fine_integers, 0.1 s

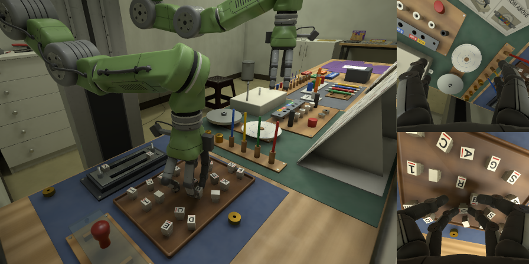R 522 -34 837, 1 0 -100, -41 91 0, 46, tips 18 -31 131, 18 31 130, -18 16 149, -18 -15 149. L 466 364 995, 0 0 -100, 57 -82 0, 126, tips 18 74 147, 18 -74 147, -18 -74 147, -18 74 147. Base. Camera 842 -270 1172, -69 57 -45, 65 76 -3
52200,-3410,83694,-6537,30677,-49,4559,1842,-3104,13100,1842,3054,13016,-1842,1594,14894,-1842,-1526,14882,46566,36428,99548,-29951,-9443,2,12610,1842,7400,14657,1842,-7407,14654,-1842,-7407,14654,-1842,7408,14653,0,0,0

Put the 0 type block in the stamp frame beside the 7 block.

52169,-3503,84572,-6554,30753,-147,4576,1842,-3089,13040,1842,3085,12999,-1842,1047,14763,-1842,-818,14667,46569,36433,99549,-29960,-9446,0,12610,1842,7401,14657,1842,-7409,14653,-1842,-7409,14653,-1842,7409,14653,5,-5,-2
